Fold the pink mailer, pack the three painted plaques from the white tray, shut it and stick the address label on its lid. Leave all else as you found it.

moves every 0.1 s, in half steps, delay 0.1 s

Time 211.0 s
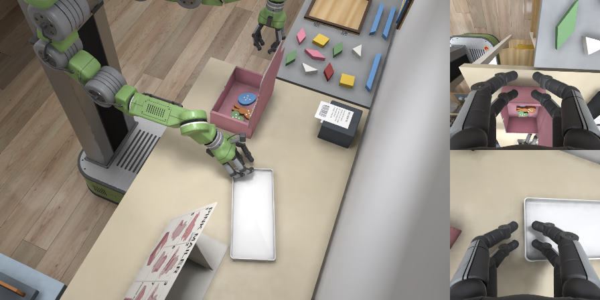C557 R530785419564576490496489401017t519484647i518517647m482518647r482483646e421741461 L550765532492598481592500462024t518520646i518480647m482480647r482519647e482724555

Rt500505500i500495500m500494500r500505500
Rt500505500i500495500m500494500r500505500
Rt500505500i500495500m500494500r500505500
Rt500505500i500495500m500493499r500505500
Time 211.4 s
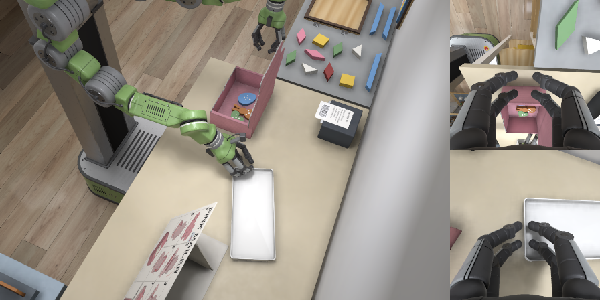C557 R530785418564576489496489401005t519490647i518511647m482513647r482488647e421741461 L550765532492598481592500462024t518520646i518480647m482480647r482519647e482724555

Rt500505500i500495500m500493499r500505500
Rt500504500i500495500m500493499r500505500
Ri500495500r500505500
Rt500503498i500495498m500495498r500505498
Rt500504498i500495497m500495497r500505497
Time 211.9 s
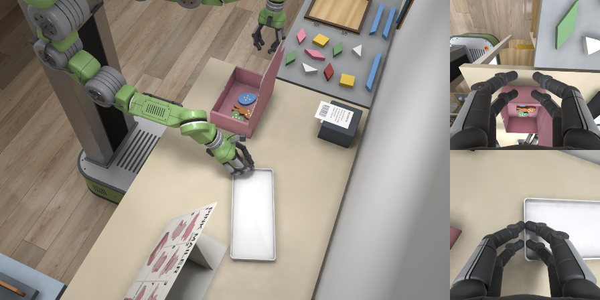C557 R530785419564576489496489401000t519494647i518507648m482508647r482492648e421741461 L550765532492598481592500462024t518520646i518480647m482480647r482519647e482724555

hold
hold
R502500495500502500500
R506500486500504500500
R513500473501506497500
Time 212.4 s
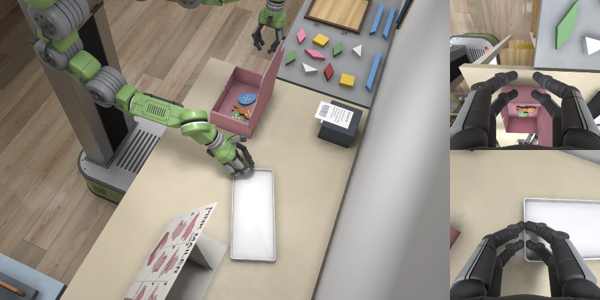C557 R530785418564576489496489401000t519495647i518507647m482508646r482492646e422741461 L550765532492598481592500462024t518520646i518480647m482480647r482519647e482724555

R521500458500510496500
R528500445497514495500
R531500437497516495500
R533500432497516495500
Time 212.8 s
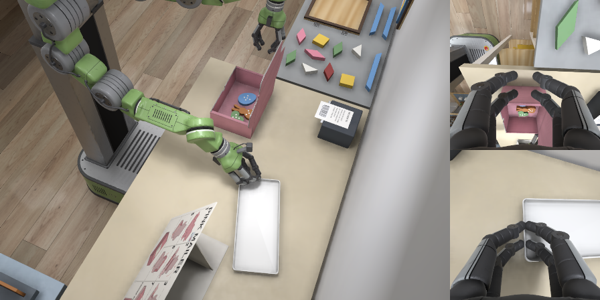C557 R536785408565574483487489401000t519495647i518507647m482507646r482492646e427740457 L550765532492598481592500462024t518520646i518480647m482480647r482519647e482724555

R533500432497516495500t500502498i500496498
R531500433497516495500
R528500432496516493500
R526500431496516493500m500496499
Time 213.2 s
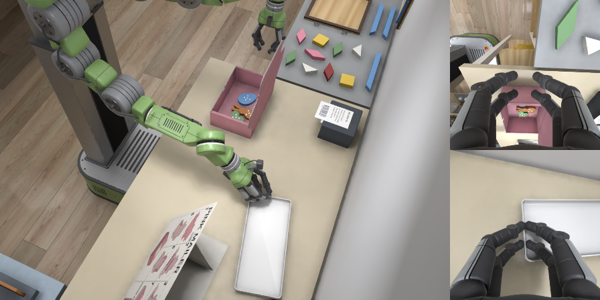C557 R543785392565572475475488404000t519494646i518507646m482507646r482492646e436738450 L550765532492598481592500462024t518520646i518480647m482480647r482519647e482724555

R524498432497516495500
R519500432497514495500
R518500433495512494500
R512500436495512494500
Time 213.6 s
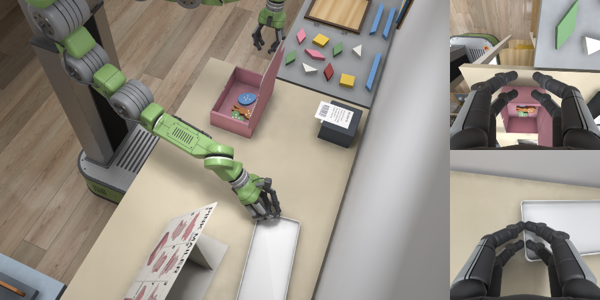C557 R549785377564569466464488407000t519494646i518507646m482507646r482492646e444734443 L550765532492598481592500462024t518520646i518480647m482480647r482519647e482724555

R504500437496510496500
R496500444496506496500
R485500454497502495500
R481500463497502495500
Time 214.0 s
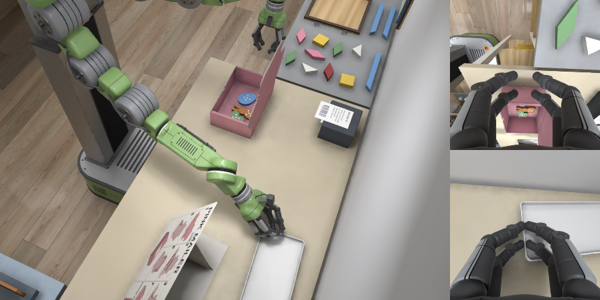C557 R550785363565565460459486410000t519494646i518507646m482507646r482492646e449730436 L550765532492598481592500462024t518520646i518480647m482480647r482519647e481724555

R486500476
R491498487
hold
hold
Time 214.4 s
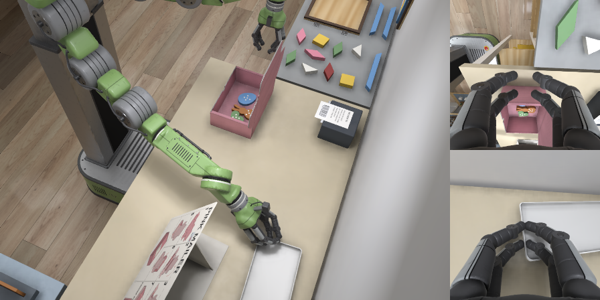C557 R547785358565564460458486410000t519494646i518507646m482508646r482492646e448730433 L550765531492598481592500462024t518520646i518480647m482480647r482519647e481724555

hold
Rt500500499i500499499m500497499r500503499
Rt500493500i500506500m500505500r500496500
Rt500485500i500514500m500512500r500488500
Rt500484501i500516501m500515500r500486500
R498498501
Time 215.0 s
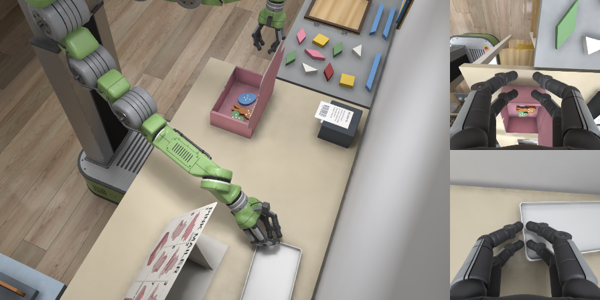C557 R547785358565564459458486410015t519484646i518515646m482514646r482485646e448730433 L550765531492598481592500462024t518520646i518480647m482480647r482519647e481724555

hold
Ri500502500m500502500
Rr500497501
R498498501t500501500
hold
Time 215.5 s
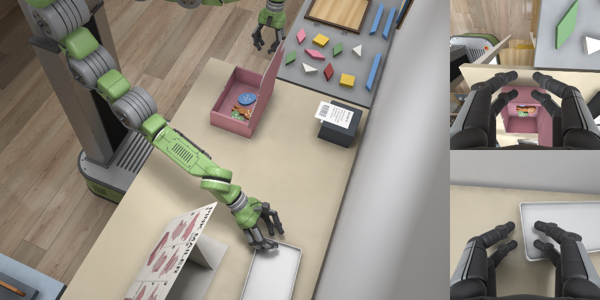C557 R547785358565564459458486410031t519476647i518523647m482523646r482478646e448730433 L550765531492598481592500462024t518520646i518480647m482480647r482519647e481724555

R498492501
R498482501
R500466504r500499500
R503448510r500501500
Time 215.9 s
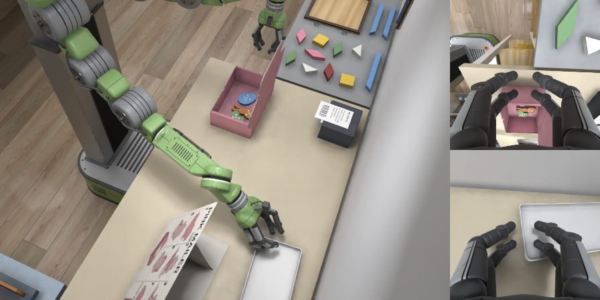C557 R547782358565564459458487410030t519477647i518523647m482523646r482476647e448730433 L550765531492598481592500462024t518520646i518480647m482480647r482519647e481724555

R501454511
R501476506
hold
hold
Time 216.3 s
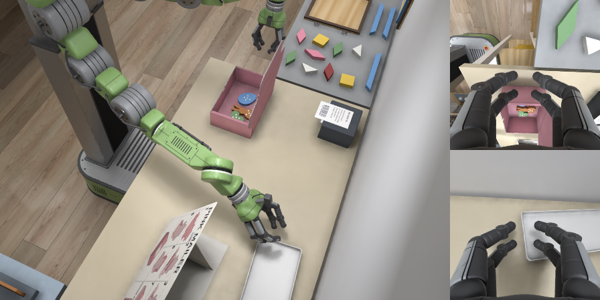C557 R548775360565564459458486410030t519477647i518523647m482523646r482477647e447729434 L550765532492598481592500462024t518520646i518480647m482480647r482519647e481724555

hold
B496502500
B484506501
B470511501
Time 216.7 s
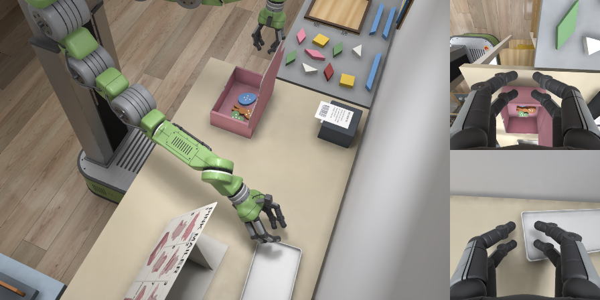C557 R548776360565564460458487410030t519477647i518523647m482523646r482477647e447729435 L550765532491598481592501462024t518520646i518480647m482480647r482519647e481724556

B459516501
B455517501
B460515501
B472511501
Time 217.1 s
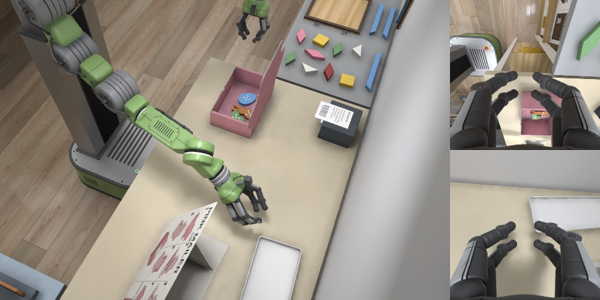C557 R533774375566563459458486410030t519477647i518523647m482523646r482477647e434729447 L535764547492598481592500462024t518520646i518480647m482480647r482519647e468724568

hold
hold
R508514489
hold
